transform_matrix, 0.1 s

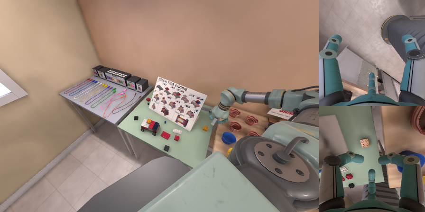R 271 -586 131, 0 0 -100, -97 23 0, 35, tips 0 -28 133, 21 12 130, -21 12 130. L 270 407 429, 0 0 -100, 25 -97 0, 142, tips 0 82 147, 71 -41 147, -71 -41 147. Base. Head -31 45. Camera 93 -43 726, 60 -36 -71, -51 -86 0
right matrix: -0.226 -0.974 0.001 0.271 -0.974 0.226 0.002 -0.586 -0.002 0.000 -1.000 0.131; gripper: 0.035; thumb: 0.000 -0.028 0.133; index: 0.021 0.012 0.130; middle: -0.021 0.012 0.130
left matrix: 0.967 0.255 -0.001 0.270 0.255 -0.967 0.003 0.407 0.000 -0.003 -1.000 0.429; gripper: 0.142; thumb: 0.000 0.082 0.147; index: 0.071 -0.041 0.147; middle: -0.071 -0.041 0.147
base: 0.000 0.000 0.000
head: -0.540 0.787

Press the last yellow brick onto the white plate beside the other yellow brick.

right matrix: -0.047 -0.999 0.003 0.296 -0.999 0.047 0.000 -0.580 -0.001 -0.003 -1.000 0.077; gripper: 0.043; thumb: 0.000 -0.030 0.133; index: 0.026 0.015 0.133; middle: -0.026 0.015 0.132
left matrix: 0.967 0.255 -0.001 0.270 0.255 -0.967 0.004 0.407 0.000 -0.004 -1.000 0.429
